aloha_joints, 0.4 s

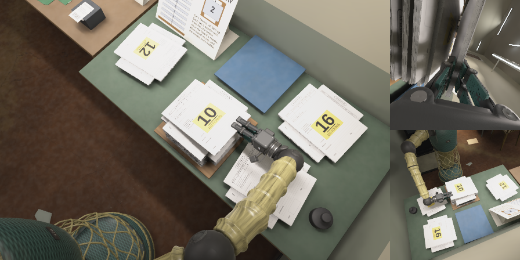R joints 113 24 13 64 -124 85 141, 924 -217 171, 0 99 -15, -3 15 99, 11. Torso joints 617. Base. Camera 568 -405 1160, 22 28 -93, 67 -74 -7
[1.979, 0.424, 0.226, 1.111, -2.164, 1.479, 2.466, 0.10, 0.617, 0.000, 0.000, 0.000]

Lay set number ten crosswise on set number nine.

[1.980, 0.410, 0.209, 1.108, -2.202, 1.450, 2.488, 0.20, 0.617, 0.000, 0.000, 0.000]
